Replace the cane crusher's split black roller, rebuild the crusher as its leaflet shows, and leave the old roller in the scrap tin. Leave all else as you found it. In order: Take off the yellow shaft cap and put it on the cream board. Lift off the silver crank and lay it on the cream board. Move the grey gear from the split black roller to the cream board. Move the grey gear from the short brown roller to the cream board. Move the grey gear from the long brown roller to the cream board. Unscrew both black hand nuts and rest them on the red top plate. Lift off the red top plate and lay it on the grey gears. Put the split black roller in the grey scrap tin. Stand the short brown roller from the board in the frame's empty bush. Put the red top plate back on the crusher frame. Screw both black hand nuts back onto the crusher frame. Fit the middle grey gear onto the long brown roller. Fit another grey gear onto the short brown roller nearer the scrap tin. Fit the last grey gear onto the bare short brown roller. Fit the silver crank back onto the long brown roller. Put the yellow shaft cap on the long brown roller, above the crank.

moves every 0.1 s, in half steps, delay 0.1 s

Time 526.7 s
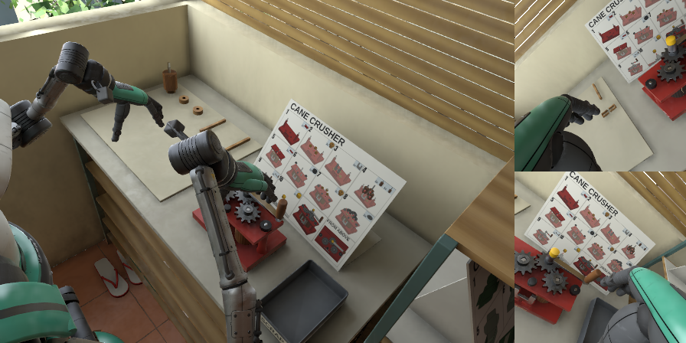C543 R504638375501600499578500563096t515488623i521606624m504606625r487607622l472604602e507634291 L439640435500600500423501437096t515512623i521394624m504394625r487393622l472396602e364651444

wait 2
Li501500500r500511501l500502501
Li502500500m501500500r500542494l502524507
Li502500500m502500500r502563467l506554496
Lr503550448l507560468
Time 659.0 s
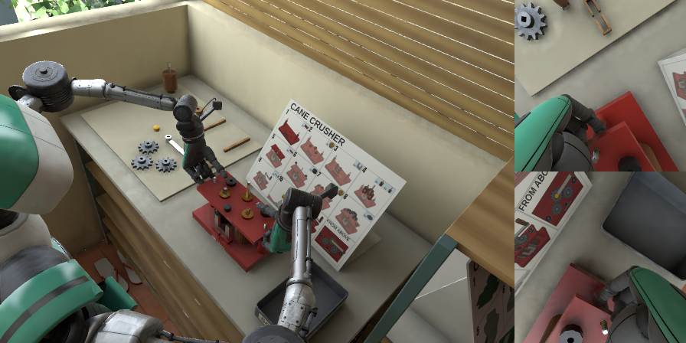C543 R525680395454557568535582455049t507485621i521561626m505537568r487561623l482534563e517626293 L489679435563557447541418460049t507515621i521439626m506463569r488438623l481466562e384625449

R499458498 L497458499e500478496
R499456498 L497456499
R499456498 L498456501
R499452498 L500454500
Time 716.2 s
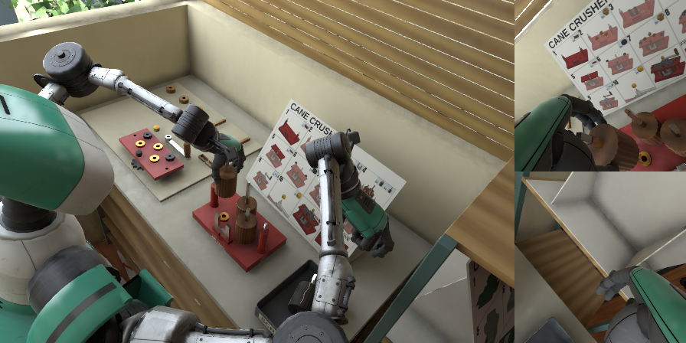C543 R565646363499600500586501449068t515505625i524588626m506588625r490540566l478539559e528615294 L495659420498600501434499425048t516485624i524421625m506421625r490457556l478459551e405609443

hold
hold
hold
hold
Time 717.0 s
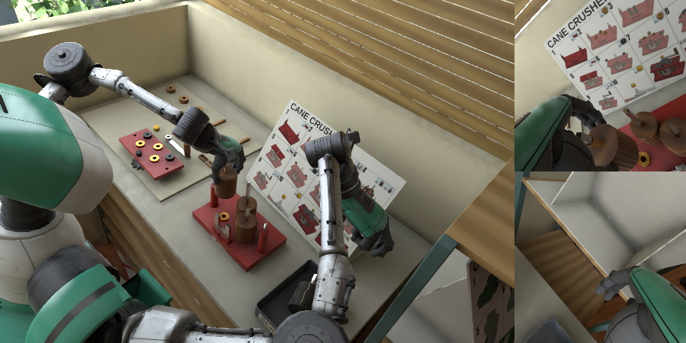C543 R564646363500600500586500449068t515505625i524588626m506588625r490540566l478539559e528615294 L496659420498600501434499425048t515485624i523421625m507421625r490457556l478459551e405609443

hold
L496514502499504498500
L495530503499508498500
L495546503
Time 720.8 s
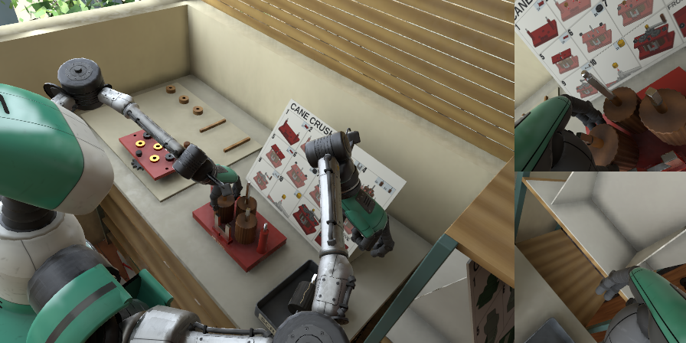C543 R565646363500600500586500449068t515505625i524588626m506588625r490540566l478539559e528615294 L495685421499600501432499427048t516485624i523421625m507421625r490457556l478459551e407620446

hold
L500500500t501486498i499507499m500507498
Lt500501500i500501500m500501500
Li500499500m500499500
Lt500501500i500498500m500498500
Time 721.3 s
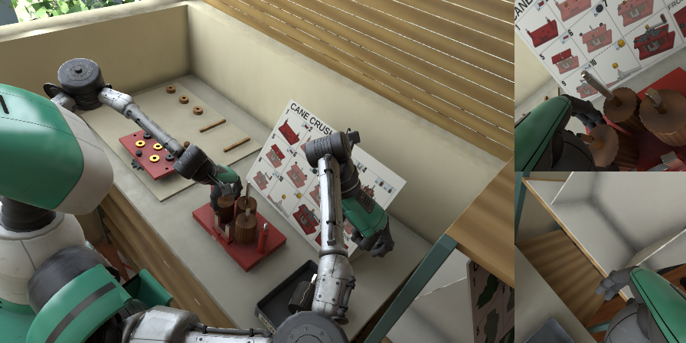C543 R564646363500600500586500449068t515505625i524588626m506588625r490540566l478539559e528615294 L495685421499600501432500427052t515488625i524420625m507420625r490457556l478459551e407620446

Lt500501500i500497500m500498500
Lt500502500i500497500m500497500
Lt500508500i500492500m500492500r500502504l500501503
Lr500501503
Lt500505500i500496500r500502507l501502506
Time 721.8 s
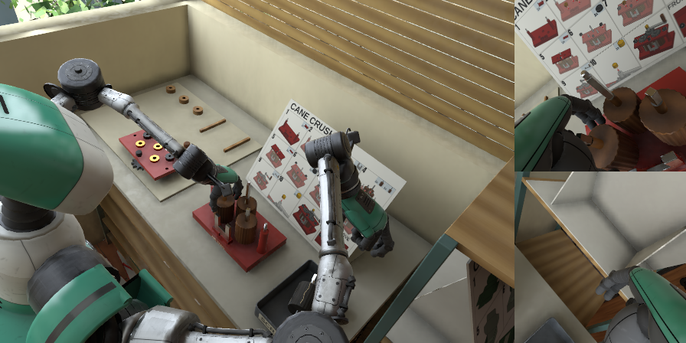C543 R564646363500600500586500449068t515505625i524588626m506588625r490540566l478539559e528615294 L495685421499600501432499427066t515494625i524413626m507413625r490458559l478460553e407620446

Lt500501500
L498490501r500500504l500500503
L498476501r500500502l500500502
L500460500r500500502
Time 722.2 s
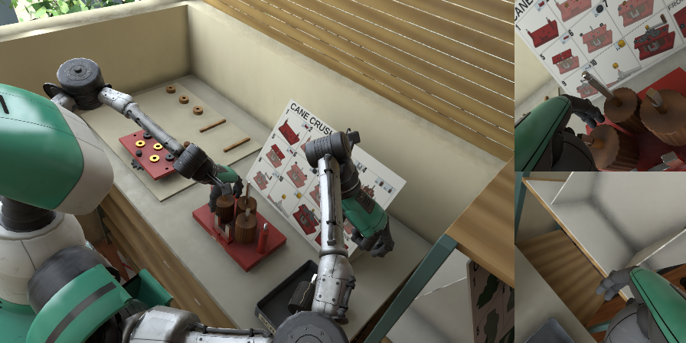C543 R565646363500600500586500449068t515505625i524588626m506588625r490540566l478539559e528615294 L495684421499600501432499427068t515495625i524412626m507411625r490459564l478461557e407620446

L500452500
L500442500l501500501e491472496
L500428500e487464493
L500424500
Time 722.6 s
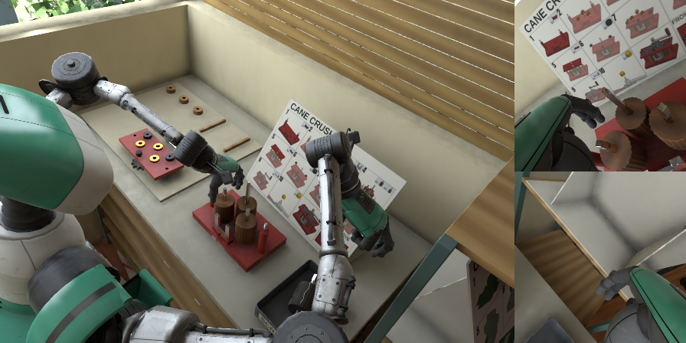C543 R565646363500600500586500449068t515505625i524588626m506588625r490540566l478539559e528615294 L495674421499600501432499427068t515495625i524412626m507411625r490459565l479461559e405616446

L500436500r500501501
L500462500
L501480502
L500496500
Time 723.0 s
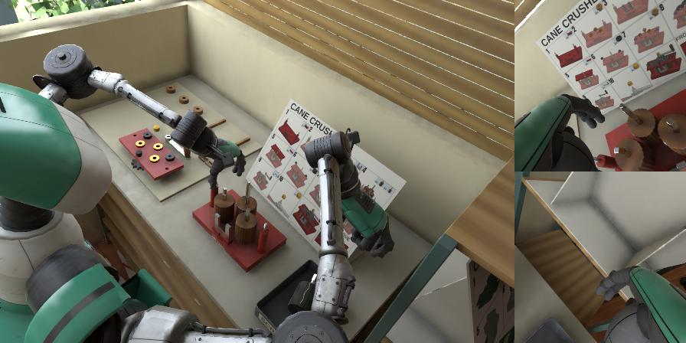C543 R564646363500600500586500449068t515505625i524588626m506588625r490540566l478539559e528615294 L495662421499600500432499427068t515495625i524412626m507411625r490460566l479461559e404611445

hold
hold
hold
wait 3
R482502514501496502500 L488504511
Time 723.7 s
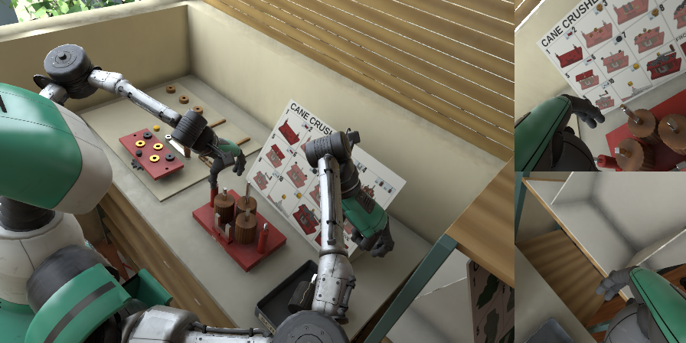C543 R565646363500600500586500449068t515505625i524588626m506588625r490540566l478539559e528615294 L495662421498600500432499427068t515495625i524412626m507411625r490460566l479461559e404611445

R461504530499492503500e496482514 L472506524498498501500
R438508549500486504500e490464524 L455508542496496502500
R422510562500482504500e489462535 L443510555495496503500e435510523
R412512570501480506500e492470545 L434512563495494503500e424510523
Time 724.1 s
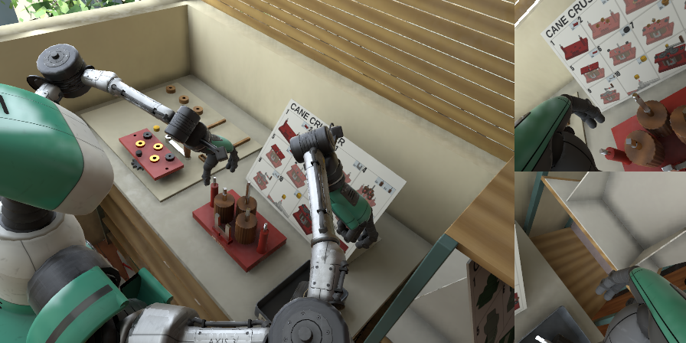C543 R556647370497600500589502455068t515505625i524588626m506588625r490540566l478539559e527611297 L489664427498600499433498426068t515495625i524412626m507411625r490460566l479461559e398613447

R411512570501480506500e489464551 L432512564495494503500e417514519
R411512570501480506500e486464555 L430512565495494503500
R411512570501480506500e486472559 L431512566496494505500
R409514571500480509500e489486565 L431514566496494505500
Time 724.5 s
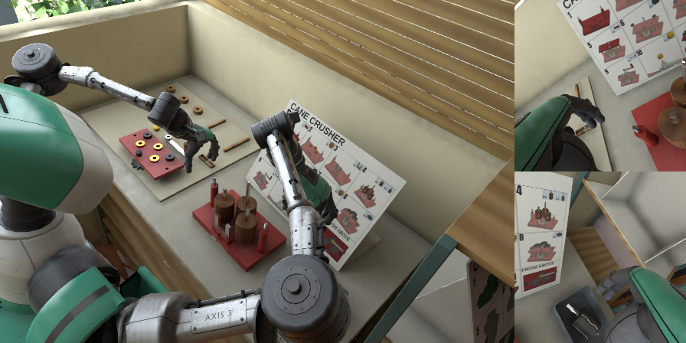C543 R536650386494600500595506470068t515505625i524588626m506588625r490540566l478539559e524603310 L474667441496600495437493423068t515495625i524412626m507411625r490460566l479461559e378617452

R409514571500480509500e486486567 L431514566496496505500
R412514572502480508500e482486568 L431514566495496503500
R411512570502480508500e479488570 L430514565495494503500
R409512571502480508500e477494571 L430514565495494503500
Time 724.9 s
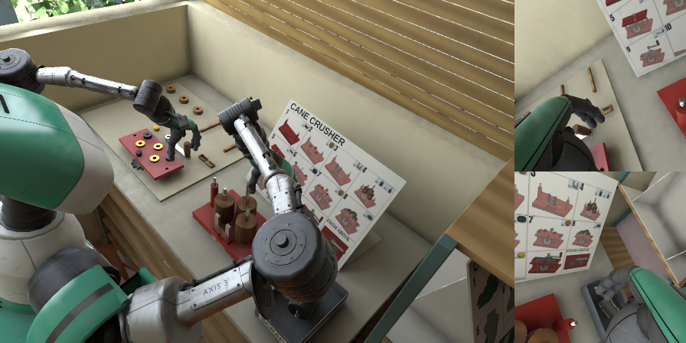C543 R520653399489599499598510482068t515505625i524588626m506588625r490540566l478539559e522601320 L461670453494599492439490422068t515495625i524412626m507411625r490460566l479461559e366620452

R409514571501480506500e473498573 L431514566496494505500
R411516570501478506500e469500573 L432514568496494505500
R412520570501478506500e466504573 L434514567496494505500
R412526570502480508500e463510574 L433512565495494503500
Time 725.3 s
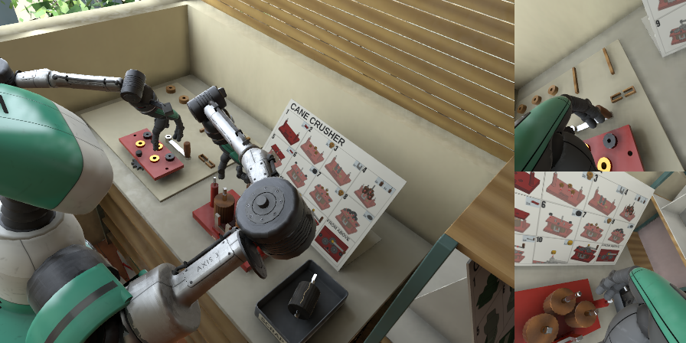C543 R502655413486599497599514496068t515505625i524588626m506588625r490540566l478539559e516600336 L447672467492599488443486419068t515495625i524412626m507411625r490460566l479461559e352625450

R413532567502482508500e461514571 L431512566495494503500
R415538566502482508500e460520569 L430514565496494505500
R415542566501480506500 L431514566496494505500
R416544568503480505500 L431512566496494505500
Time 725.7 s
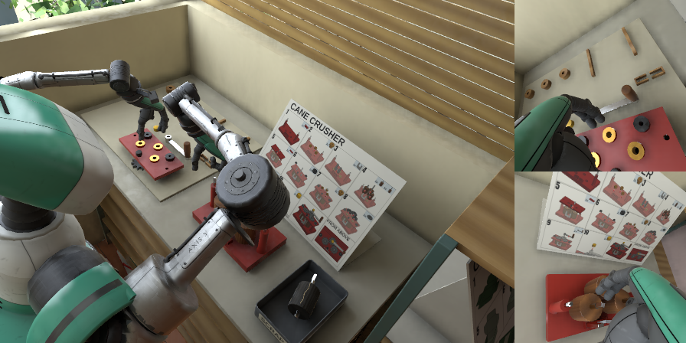C543 R482663429481598495597520511068t515505625i524588626m506588625r490540566l478539559e506604354 L431676482490598483447481418068t515495625i524412626m507411625r490460566l479461559e341631445

R415544566503482505500 L431514566495494503500
R417544565504482507500e454550563 L431514566496494502500
R417544565502482508500e454572563 L431514566496494502500e485504492
R419542566501482506500e449582561 L436512563497496504500e491502491
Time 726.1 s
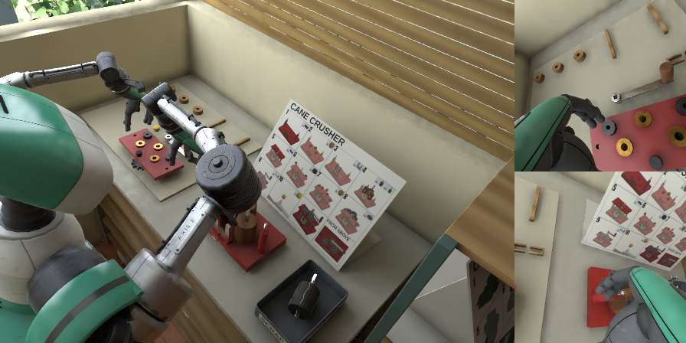C543 R467671441478597493595523522068t515505625i524588626m506588625r490540566l478539559e498610364 L419678493489597480450477416068t515495625i524412626m507411625r490460566l479461559e337633443

R426542560503482505500e441570554 L440512557497496504500e492508498
R440534548503486505500e451550535 L452508546497496504500
R457522534504490503500e461540525 L465506532
R478512518 L483500516
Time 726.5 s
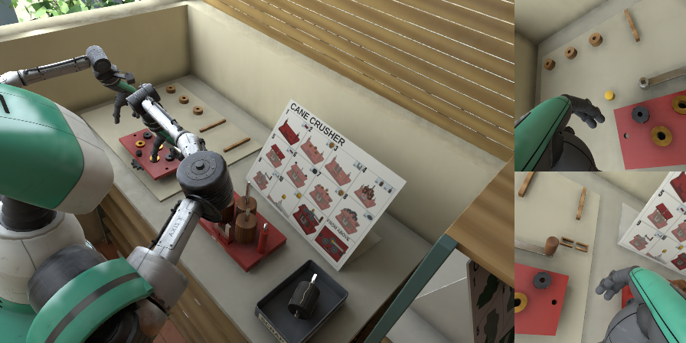C543 R452679453475596490591526533068t515505625i524588626m506588625r490540566l478539559e485626376 L407681505488597477453474416068t515495625i524412626m507411625r490460566l479461559e335634442

hold
hold
hold
L500500500
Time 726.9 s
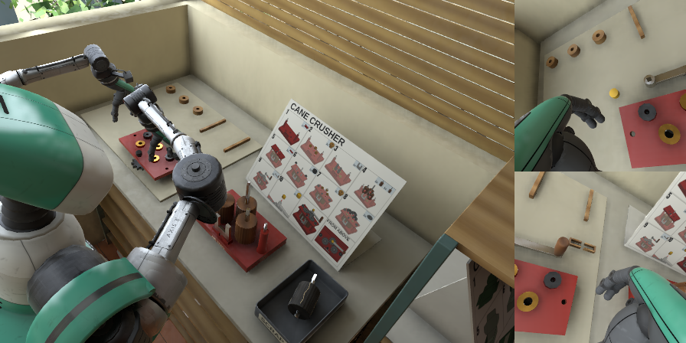C543 R452680454476597491590526534068t515505625i524588626m506588625r490540566l478539559e484627377 L407681505488597477453474416068t515495625i524412626m507411625r490460566l479461559e335634442

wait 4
R499498498 Li500499500
Lt500504500i499495500m499497500r500500504l500501501
Lt500510500i498488500m499491500r499500523l501503514
Lt500514499i498488500m498486500r497477549l499491538
Lt500513498i498489498m498486500r497446549l493458546
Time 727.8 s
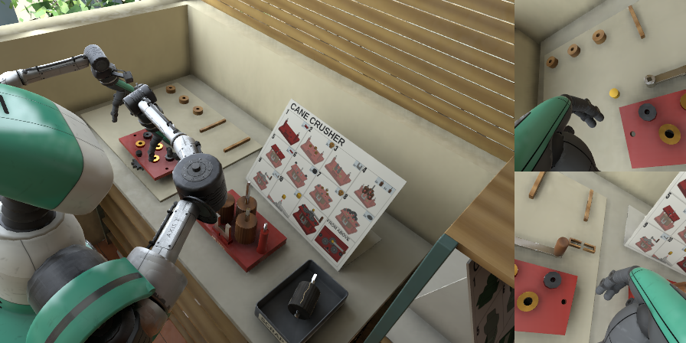C543 R451680454476597491590526534068t515505625i524588626m506588625r490540566l478539559e484627377 L407681506488597477453474416083t515502625i522402626m506405625r490462583l480464569e335634442

Lr498436528l491438528
Lt500503499l495450505
Lr501481498l499473493
Ll500490495
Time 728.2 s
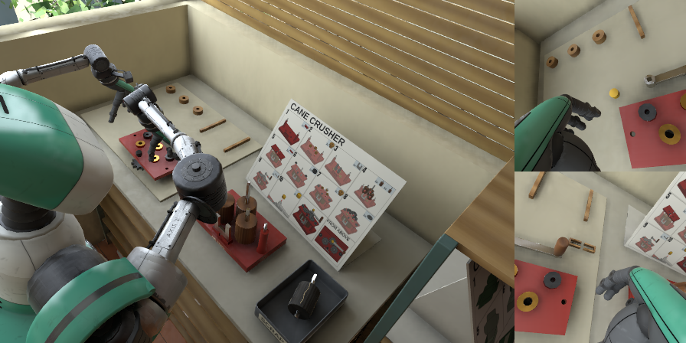C543 R451680454476597491590526534068t515505625i524588626m506588625r490540566l478539559e484627377 L407681506488597477453474416096t515512623i521398626m504394625r487399623l471406607e335634442

Ll500494497
hold
Ri500501500
Rt500496500i499505500m500503500r500499504l501500501
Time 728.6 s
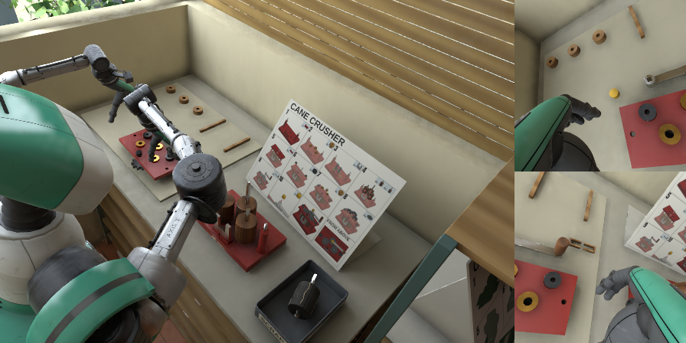C543 R451680454476597491590526534068t515505625i524588626m506588625r490540566l478539559e484627377 L407681506488597477453474416096t515512623i521399626m504394625r488394622l472396602e335634442

Rt500490500i499511500m499508501r500498520l502496511
Rt500485499i498514499m498514500r498519547l500507536
Rt500487498i498512498m498514500r498553551l495538547
Rm499510500r498565531l490565529
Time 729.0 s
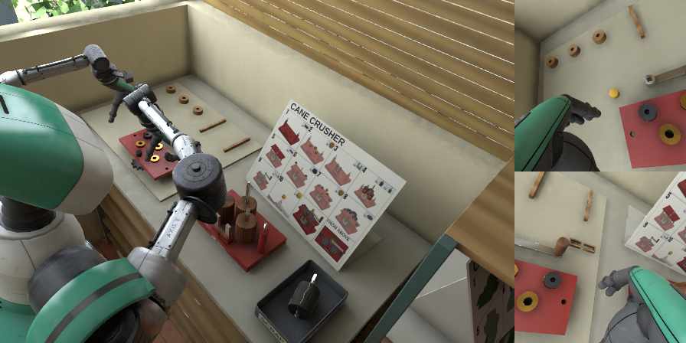C543 R451680454476597491590526534093t515493624i522602625m505599626r489547604l479539587e484627377 L407681506488597477453474416096t515512623i521399626m504394625r488394622l472395602e335634442

Rr500541507l493551508
Rr500521497l498527494
Rl501510495
hold
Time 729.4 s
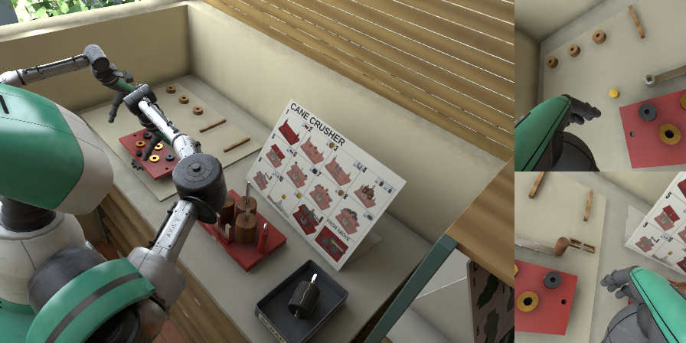C543 R451680454476597491590526534096t515488623i521606624m504606626r488605622l472601604e484627377 L407681506488597477453474416096t515512623i521399626m504394625r488394622l472395602e335634442

hold
hold
R503500501500506504500t500510502i500491502m500496500r500495500l500498501 L500500500496492500500t500491502i500501500m500504500r500503500l500503502
R503502501502514508500t500515502i500486502m500491500r500490500l500494504 L501502502492486498500t500485502i500507500m500509500r500509500l500507504
R505504502505522513500t500516501i500485501m500489499r500487500l500492504 L502504504487478498500t500484501i500508499m500512500r500511500l500508504
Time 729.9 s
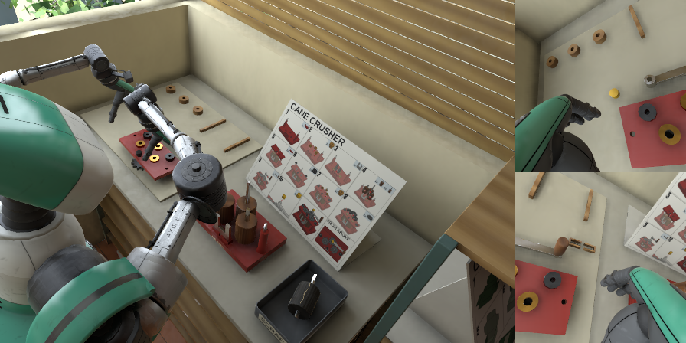C543 R452680454474596492591527532094t515493624i521600625m504604626r488603621l472603603e485628376 L407681506489596475456473414093t515507624i520401626m504396625r488396622l472397603e336634442

R507506501506528515500t500512500i500489500m500489500r500487500 L503506505485472497500t500489500i501506499m500512500r500511500l500509504
R507506501505532518500t500511500i500490500m500489500r500487500l500495502 L503506505482468496500t500490500i501508499m500512500r500511500l501509503
R504506500506532520500t500513500i500489500m499488500r500487500l500492503 L501506506480466497500t500488500i500511500m500512500r500511500l501508502
R504506500508532519500t500514500i500489500m499488500r500488500l501488503 L501506506480466497500t500487500i500511500m500512500r500511500l500510501
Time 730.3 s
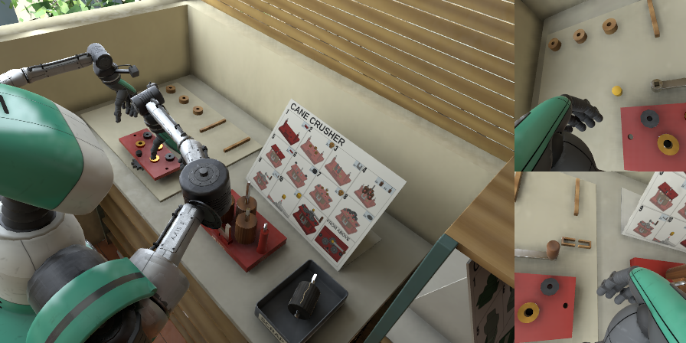C543 R452681454463593502592537515061t515510625i521584626m504589626r488586621l472594607e489630375 L407682506497593463472464411063t515491625i521412625m504412625r488411622l473409608e340633445

R506508499508534519500t500511500i500489500m500488500r500488500l501485502 L503506505480468497500t500489500i500512500m500512500r500512500l500513501
R507506501505534518500t500509500i500487500m500488500r500488500l500487500 L502508504482468496500t500491500i500512500m500512500r499512500l500513500
R505506502505532518500t500509500i500487500m500488500r500488500l500490500e519510490 L500508504482466496500t500491500i500512500m500512500r499512500l500512500
R505506502506532520500t500510500i500487500m500487500r500488500l500490500 L500508504482466496500t500490500i500513500m500512500r500513500l500511500
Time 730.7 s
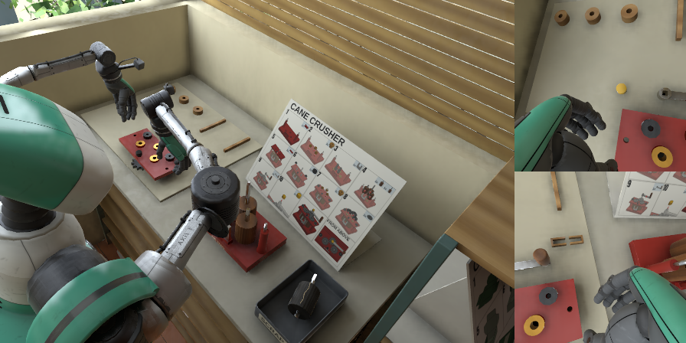C543 R453682455454588515588547498035t515523625i521571626m504575626r488572621l473578610e492633374 L408683507508587452489453412037t515478625i521426626m504426626r488424622l473423609e342633446

R504508500508534519500t500510500i500493500m500487500r500493500l500488500 L500508504480468497500t500489500i500512500m500512500r500513500l500512500
R504508500506534520500t500504500i500496500m500494500r500495500l500489500 L502508504480468497500t500493498i500504499m500503499r500508500l500508500
R504508500506532520500t500501499i500498499m500499499r500497500l500494500 L502506504482466496500t502474490i499514495m500508497r500505499l500505500
R504508500506532520500t500507498i500495499m500498499l500497500 L500506504482466496500t500498500i500501500m500501500
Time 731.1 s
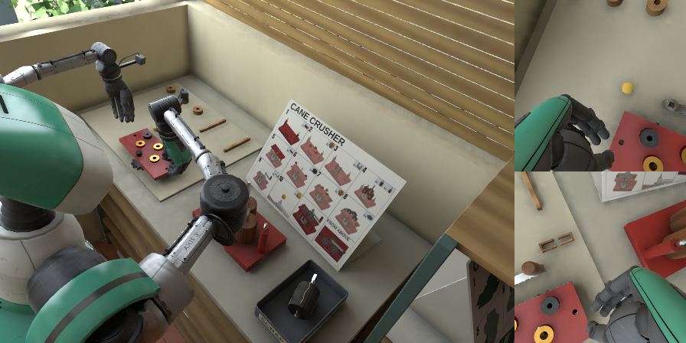C543 R454684456448580530579558481011t515534625i521559626m504560626r488561621l472564610e496636372 L409685507523580444507441419012t515466624i521440625m504439625r487439622l472437609e345633448

R502508499507534517500t500502500i500499500 L499508503480466497500t502485494i500510497m500506498r500501500
R502506499507534517500i500501500e520512487 L501508502480468497500t504473484i499518492m500509496e512496505
R503508501506532520500 L501508502482468496500t500502501i500499500m500500501
R504508500506532520500t500499500 L500506504482466496500t502492497i500507498m500501500
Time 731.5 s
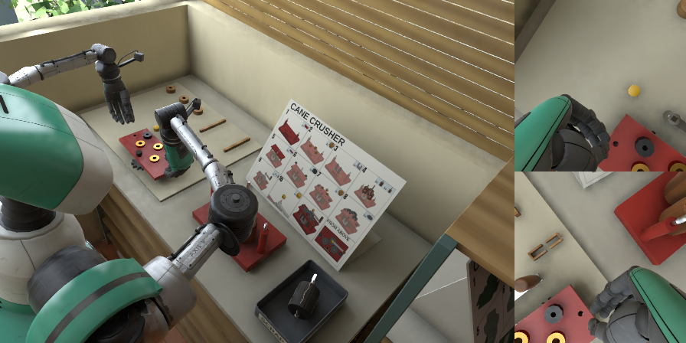C543 R454685457448571548563570465007t515536624i521558625m504559625r488559621l472561610e502640368 L410686508540570441525429434000t514452619i519445624m504446622r487441622l472439609e348633449

R500506500508530519500e516530487 L501508502482468496500t501513505i502498502m500496503
R491502500506524515500e491592491 L500506500485472497500t500511504i501498501m500497501
R500502500505522513500e466638491 L500504500487478498500
R507508501502524512500e456630490 L498506501488480499500
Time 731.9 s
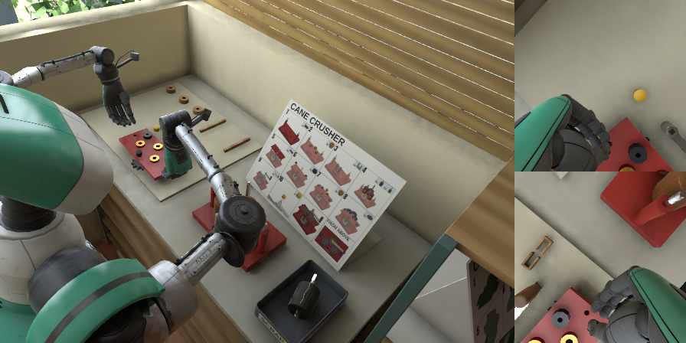C543 R454686457450563559548577459008t515535624i521558625m504559625r488559621l472561610e503648367 L411687508553562443534422447003t515461623i521443625m504443625r487441622l472439609e349633449

R510506502503522510500e459590490 L501504502490482498500
R503504501504518507500e458568493 L501504502490484498500
R502502499503512505500 L500500500495490498500
hold
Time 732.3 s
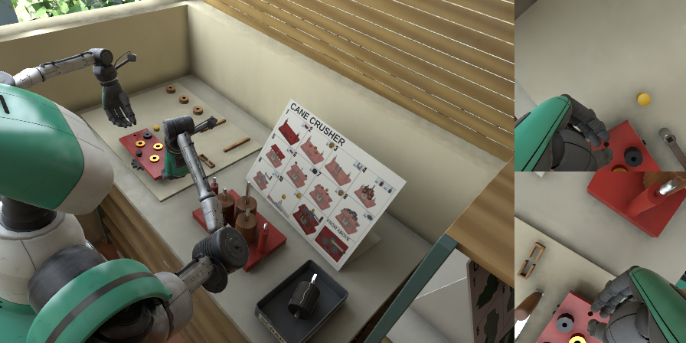C543 R455687458455558568535582454008t515535624i521558625m504559625r488559621l472561610e493671365 L411688509562557446540418459007t515464624i521442625m504442625r487441622l472439609e349634450

hold
hold
Lt499512500m501516489l505514494
Lt497527500m501522485l507520492
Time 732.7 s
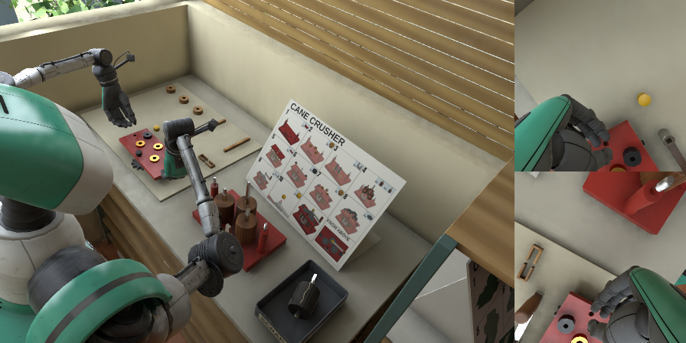C543 R455688458455557569534582454008t515535624i521558625m504559625r488559621l472561610e493671365 L411688509562557446540418459007t515465624i521442625m504443624r487441622l472440609e349634449

Lt494540499m500521484l507519490
Lt494536497m500516482l507516487
Lt495526495m501510485l504511489
Lt498513497m500505488l503507490
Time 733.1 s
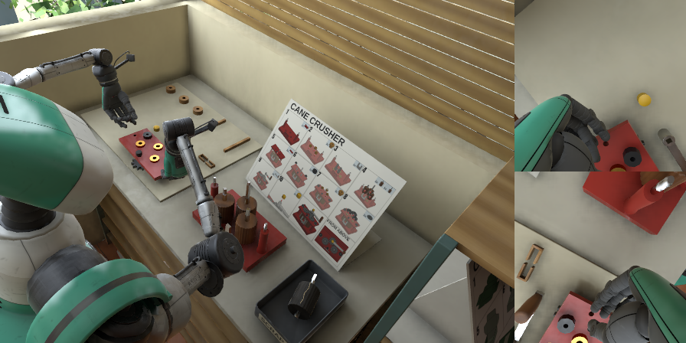C543 R455688458455557569534582454008t515535624i521558625m504559625r488559621l472561610e493671365 L411688509562557446540418459036t509507623i521442625m505470602r487441622l482465595e349634449

Lm500501490l502503492
Lm500500491l501502493
Lm500499492l500501493
Lm500498492l500501493
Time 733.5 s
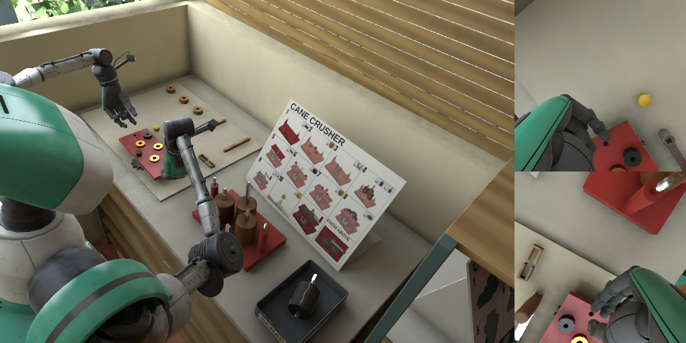C543 R455688458455557569534582454008t515535624i521558625m504559625r488559621l472561610e493671365 L411688509562557446540418459043t507515621i521442625m505472588r487441622l484470584e349634449

Lm500498492l500500493
Lm500497493l500500493
Lm500497493l499499494
Rt498483500m501482488l505484494 Lm500496493l499499494
